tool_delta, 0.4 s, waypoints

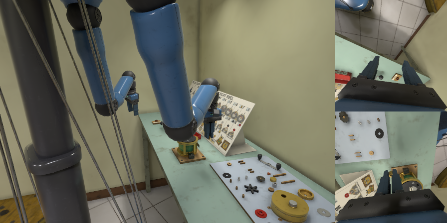R 177 375 834, 1 100 0, -96 1 -28, 11. L -227 364 1198, 2 99 14, -59 -10 80, 64. Base. Camera 527, -1 30 96, 100 3 0

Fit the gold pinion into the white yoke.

R392557463499499501497 B500500500
